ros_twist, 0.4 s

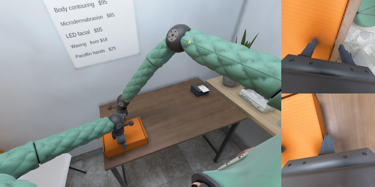R 773 243 77, 3 34 -94, 100 -9 0, 0. L 593 262 96, 0 -1 -100, -100 9 -1, 68. Base. Camera 100 245 856, 74 -22 -64, -37 -92 -12

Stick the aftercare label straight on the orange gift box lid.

right_twist: {linear: {x: 0.024, y: -0.050, z: 0.126}, angular: {x: 0.09, y: 0.02, z: -0.11}}
right_gripper: {position: 0.015}
left_twist: {linear: {x: 0.007, y: 0.009, z: 0.065}, angular: {x: 0.01, y: 0.02, z: 0.00}}
left_gripper: {position: 0.059}
cmd_vel: {linear: {x: 0.000, y: 0.000}, angular: {z: 0.000}}
